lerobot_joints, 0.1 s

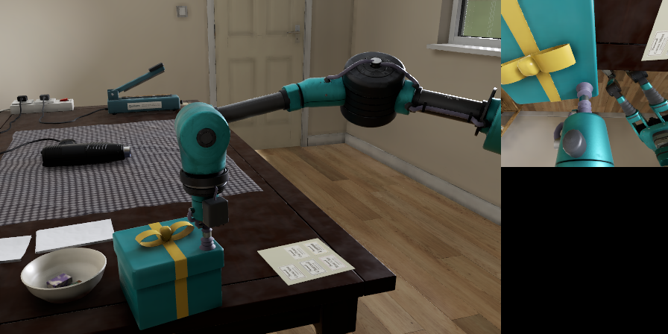R joints 134 3 -116 51 -65 79 72, 550 27 97, 0 -1 -100, -49 -87 1, 40. Torso joints 327. Camera 191 562 441, 44 -84 -32, -88 -47 -1
{"j1.pos": 134.2, "j2.pos": 3.2, "j3.pos": -115.9, "j4.pos": 51.3, "j5.pos": -64.6, "j6.pos": 79.5, "j7.pos": 72.0, "grip.pos": 100, "t1.pos": 326.9}

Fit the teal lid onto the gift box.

{"j1.pos": 135.7, "j2.pos": 3.5, "j3.pos": -115.3, "j4.pos": 51.6, "j5.pos": -64.1, "j6.pos": 80.9, "j7.pos": 72.0, "grip.pos": 100, "t1.pos": 327.0}
